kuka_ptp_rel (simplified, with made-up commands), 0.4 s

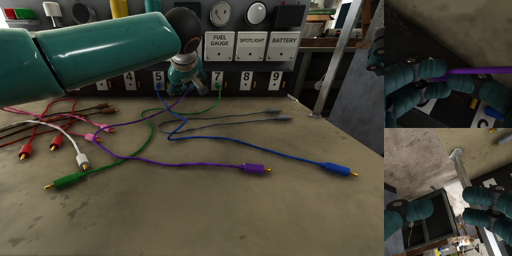R joints 31 92 -12 132 51 -62 -6, 505 -344 131, 67 0 -74, 28 93 25, 26, tips 0 -22 130, 12 21 131, -12 21 131. L joints 77 18 -43 72 8 -70 0, 720 15 41, 76 -1 -65, -35 83 -43, 0, tips 0 8 129, 12 -9 130, -12 -4 130. Torso joints 416. Base. Head 0 29. Camera 191 0 193, 88 0 -48, 0 -100 0

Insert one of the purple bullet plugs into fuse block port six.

R: PTP_REL {A1 0.33, A2 -0.26, A3 -0.28, A4 -0.23, A5 0.02, A6 -0.12, A7 -0.24}
R: GRIP(25.7)
L: PTP_REL {A1 1.09, A2 -0.54, A3 0.27, A4 -2.90, A5 0.53, A6 1.62, A7 -0.71}
L: GRIP(0.2)
L: SET_thumb({thumb_x 0.0, thumb_y -3.2, thumb_z -1.6})
L: SET_index({index_x 0.0, index_y 3.3, index_z -1.0})
L: SET_middle({middle_x 0.0, middle_y 2.0, middle_z -0.2})
